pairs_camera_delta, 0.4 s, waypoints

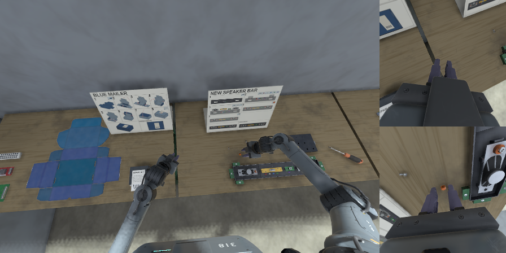R 361 174 897, -18 37 91, 3 93 -38, 28. L -83 170 764, 27 -16 95, 88 44 -18, 16. Base. Head -4 68. Camera 945, 0 -38 -93

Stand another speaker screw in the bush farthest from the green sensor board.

R: position x=-1 y=+12 z=+33 rotation rx=+0.2 ry=-1.2 rz=-3.8 | L: position x=+0 y=+0 z=+0 | base forward=+0 left=+0 turn_left=+0.0
